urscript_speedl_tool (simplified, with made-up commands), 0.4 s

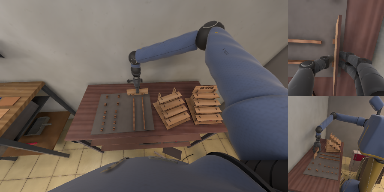R -65 710 639, 0 100 6, -7 -6 100, 10, tips 0 -17 176, 15 16 178, -15 16 178. Camera 785, 0 78 62, 100 0 0

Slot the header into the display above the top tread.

speedl(in_tool([0.000, 0.000, 0.001, 0.00, 0.00, 0.00]), a=5)
rq_move(252)
set_thumb([0.000, 0.001, 0.000])
set_index([0.000, 0.000, 0.000])
set_middle([0.000, -0.013, 0.000])
